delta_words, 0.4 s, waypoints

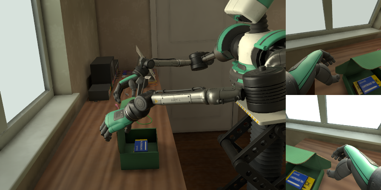R -104 415 1270, -4 82 -57, -100 -3 2, 44, tips 15 17 124, 21 76 125, 4 76 125, -12 77 121, -28 80 109. L -107 413 921, -2 82 57, 100 2 0, 44, tips 15 -17 124, 21 -76 126, 4 -76 125, -12 -77 122, -27 -79 109. Base. Camera 1371, -1 30 96, 100 5 0

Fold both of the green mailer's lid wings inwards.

R left 4 down 15 near 29 tipright 1 close 12t500505500i500492500m500492500r500493500l500494500 L left 4 down 15 away 28 ccw 1 tipleft 1 close 12t500495500i500509500m500508500r500508500l500506500 B500500500
